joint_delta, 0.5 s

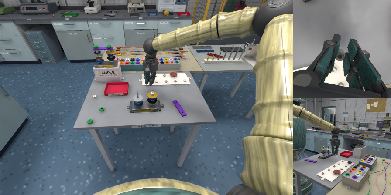R joints 123 37 44 95 -64 -64 -91, 801 -242 82, 1 1 -100, 73 68 1, 17. Torso joints 521. Camera 130 -24 595, 70 -20 -68, -28 -96 0

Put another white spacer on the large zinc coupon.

R581480493562549484756493
